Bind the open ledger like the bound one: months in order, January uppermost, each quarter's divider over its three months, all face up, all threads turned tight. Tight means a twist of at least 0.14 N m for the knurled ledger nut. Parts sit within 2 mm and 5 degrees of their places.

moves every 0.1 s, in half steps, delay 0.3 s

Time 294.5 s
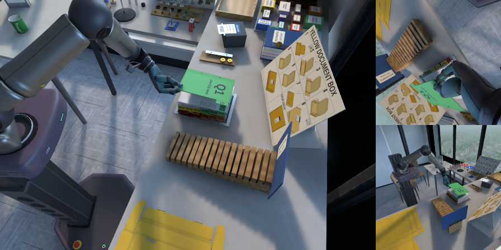C558 R488685413598503478490594467000t516541623i519554625m506551624r490542557l480538554e439588383

hold
hold
R498500499
R498502499
R498506499
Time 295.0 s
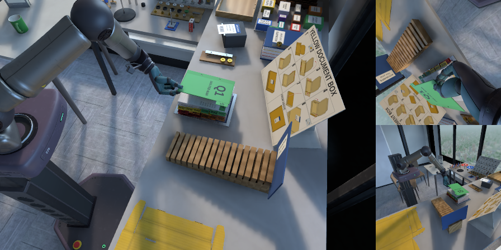C558 R488686413598503478490593466000t516541623i519554625m506551624r490542557l480538554e439590384

R498512499
R498514499
R498516499497502501500
R497516498492504509500
R497518498487508518500
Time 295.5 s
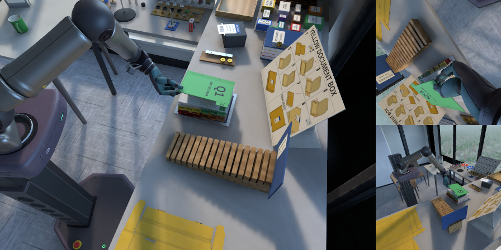C558 R488687413598503478490593466000t516541623i519554625m506551624r490542557l480538554e439590384

R497518501480512528500
R498518499476514532500
R497514501474514534500
R497512501477512530500
R497508501485510521500
